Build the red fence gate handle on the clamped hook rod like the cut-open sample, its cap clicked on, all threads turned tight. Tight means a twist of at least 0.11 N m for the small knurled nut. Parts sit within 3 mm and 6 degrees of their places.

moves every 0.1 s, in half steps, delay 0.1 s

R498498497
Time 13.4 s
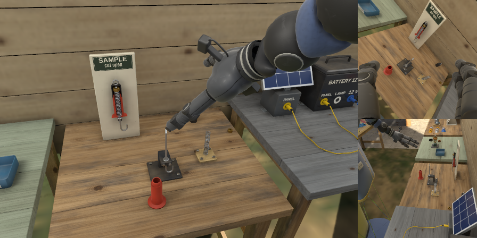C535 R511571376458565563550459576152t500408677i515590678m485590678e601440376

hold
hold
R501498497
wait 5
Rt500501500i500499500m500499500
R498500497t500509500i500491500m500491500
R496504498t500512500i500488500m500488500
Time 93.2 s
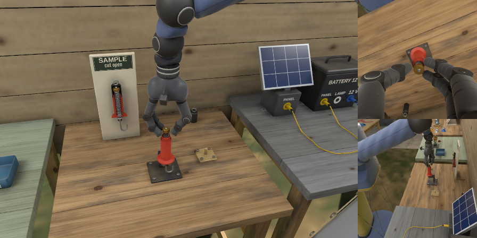C535 R494620408500600499400500498023t500477676i515523678m485523678e593494435

R498496501500406500500e498488492
R497496499502408499500
R497498499500406500500
R497498499500402500500
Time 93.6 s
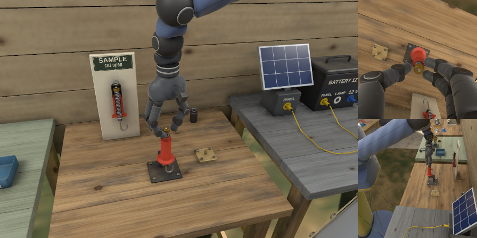C535 R494620409500600500424500435024t500476676i515522678m485522678e593491432

R496498498500398500500e494478485
R496498498500398500500
R496496498500398500500e492474482
R496498498500400500500
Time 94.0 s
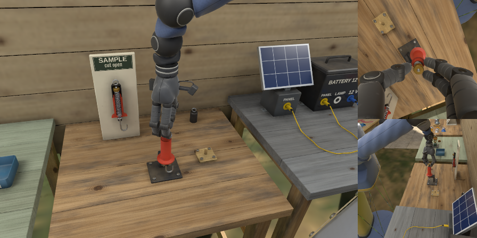C535 R494620409500600499488499401024t500476676i515522678m485522678e591485429

R498498497502400499500e489474481
R497498495500398500500
R498496497500398500500e490472478
R498496497500400500500
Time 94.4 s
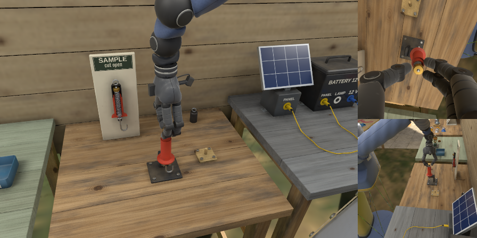C535 R493620408501600499558499419024t500476676i515522678m485522678e589479424

R497498495500400500500e489472477
R497498495500398500500
R500498496500398500500
R500498496500398500500e490474476
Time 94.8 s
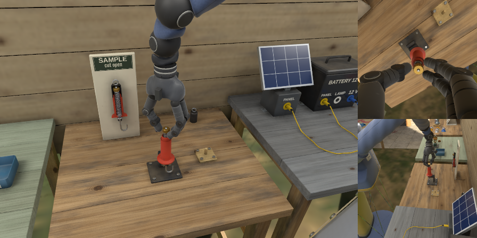C535 R493620408501600500598499479024t500476676i515522678m485522678e586473419

R500498496500398500500
R499496494500400500500
R500496496500400500500e489474474
R501498495500398500500
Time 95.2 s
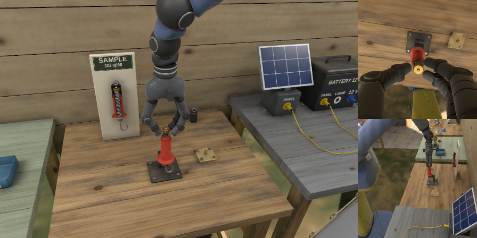C535 R493620408500600500586500551024t500476676i515522678m485522678e584467413

R501498495500398500500
R502498496500400500500e486476473
R501496497500400500500
R501496497500398500500
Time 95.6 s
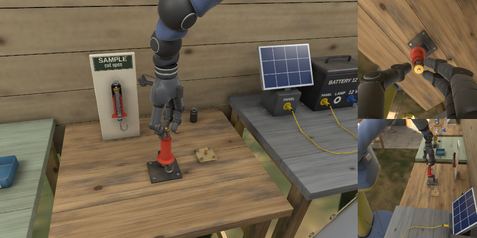C535 R493620407500600500529500596024t500476676i515522678m485522678e581461406

R502498496500406500500t500504500i500495500m500495500
R501498497500426500500e503504505
R501498497500450500500t500504500i500495500m500495500
R500500500500474500500t500504500i500495500m500495500
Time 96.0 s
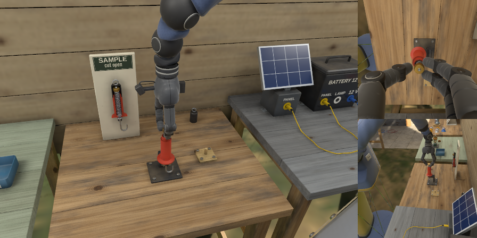C535 R494620407500600500469500595017t500480676i515519678m485518678e580460404

Rt500504500i500495500m500495500
R500498496t500499500i500501500m500495500
Rt500501499i500498499m500499499
R500498496500510500500t500504498i500495498m500497498
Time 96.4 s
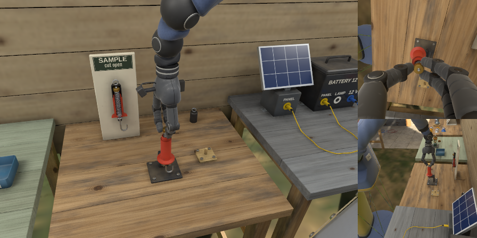C535 R494620407500600500462500593013t500481677i515517679m485515679e580460404

R498498497500536500500t500507498i500493498m500495498
R498498497500564500500
R498498497500586500500m500494498
R496498498500596500500t500507498i500493498m500494498
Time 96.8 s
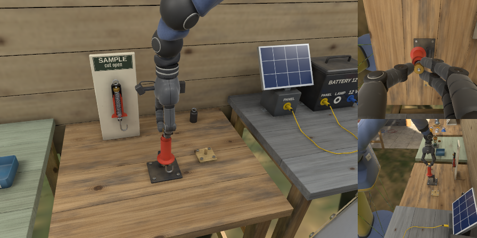C535 R494620407500600500494500600011t500482676i515516678m485515678e582463408

R496498498500600500500t500508497
R496498498500602500500i500493497m500494497e509530532
R497498499500602500500m500494498
R497498499500602500500
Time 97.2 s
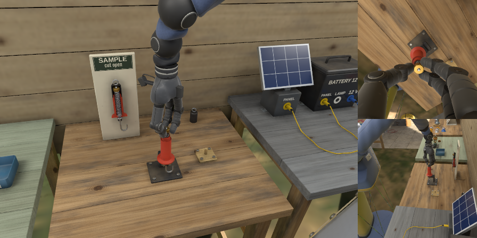C535 R493620407500600500562500578010t500482676i515515678m485514678e585469415

R497498499500602500500e508532530
R498498501502602499500
R500498500502602499500
R500498500500602500500e511532526
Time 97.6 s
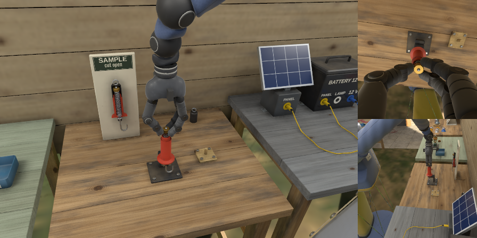C535 R493620408500600500599500515010t500482676i515515678m485514678e587476421

R500498500500602500500
R500498500500602500500
R502498499502600499500e507532524
R503498501500600500500
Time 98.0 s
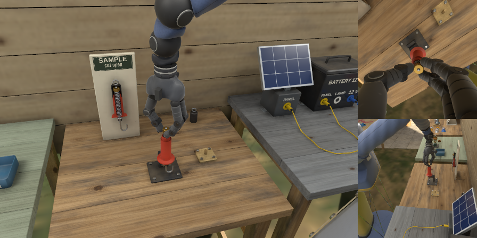C535 R493620408500600499583500444010t500482676i515515678m485514678e589482426

R502498499500602500500e508528521
R503498498500602500500
R503498498502602499500
R503498498500602500500e507532519
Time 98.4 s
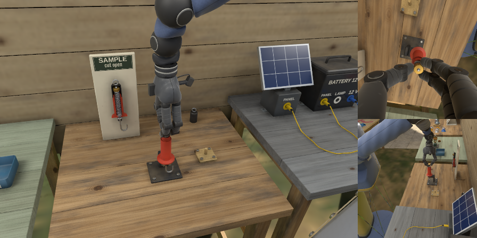C535 R493620409500600500524500403010t500482676i515515678m485514678e591488431

R503498498500602500500
R504498495500600500500e505528516
R504498495500602500500
R501498495500600500500
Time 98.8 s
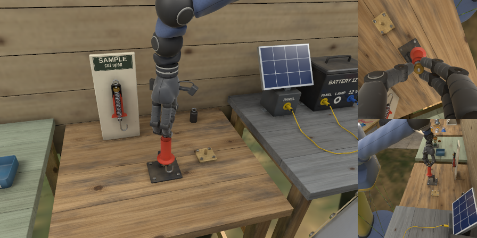C535 R494620409500600500452500412010t500482676i515515678m485514678e593493434

R503498494500598500500e501528513
R503498494499598498500
R501498495500598500500e503526512
R500498493500598500500
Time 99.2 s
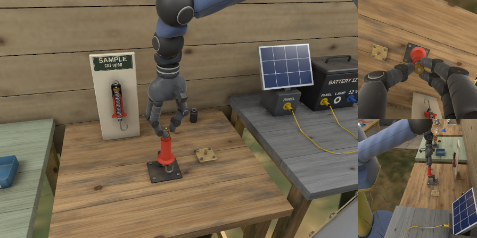C535 R494620408500600500406500466010t500483676i515516678m485514678e594499437

R500498493500598500500e500524512
R499498494500596500500
R499498494500594500500t500505498i500496499m500495498e500514507
R499500494500588500500t500501500i500499500m500498500e496488493
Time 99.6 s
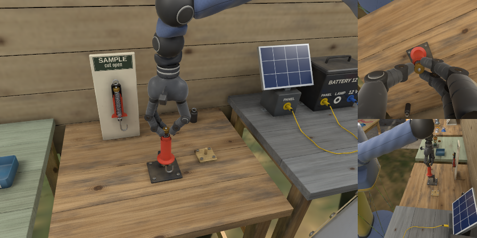C535 R494620408500600500406500535009t500483676i515514677m485515679e594503439

R500498496500568500500t500499500i500502500m500501500e497482490
R499498498500520500500t500497500i500504500m500501499
R501498502500472500500t500496500i500506500m500502499
R503498501500434500500t500495500i500506500m500504499e500486493
